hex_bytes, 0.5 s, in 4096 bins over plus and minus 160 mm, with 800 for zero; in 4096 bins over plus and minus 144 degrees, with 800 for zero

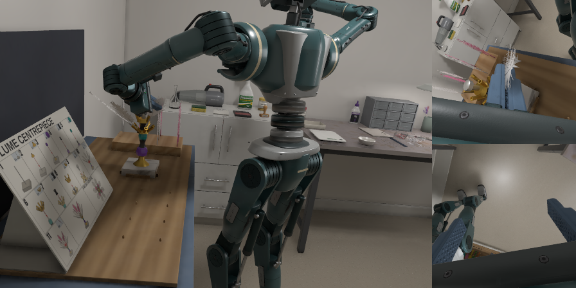R 416 46 1849, 0 100 0, 75 0 67, 110. L -157 249 1133, 43 44 78, 26 77 -58, 1. Base. Camera 548, 3 30 95, 99 -11 0

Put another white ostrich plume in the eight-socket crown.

8008008008008008000007A68328688007FE805FFD800800800
